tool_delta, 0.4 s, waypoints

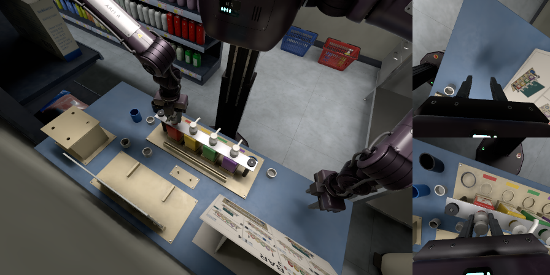R -101 584 458, 0 100 0, 99 0 -16, 32. L 384 622 161, 0 100 1, -14 0 -99, 41. Base. Camera 719, 4 84 54, 100 -4 0

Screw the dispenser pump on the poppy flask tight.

R500500501500500601468 L500500500500500500500 B500500500
